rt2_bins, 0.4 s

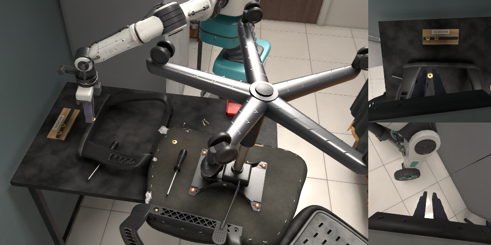R 88 -364 449, 17 24 -96, 94 -34 8, 18. L 311 687 860, 8 4 -100, 39 -92 0, 18. Base. Camera -394 1449 1845, 28 -64 -72, -91 -42 2

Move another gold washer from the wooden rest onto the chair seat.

0 128 128 128 128 128 128 220 128 128 128 128 128 128 223 128 128 168
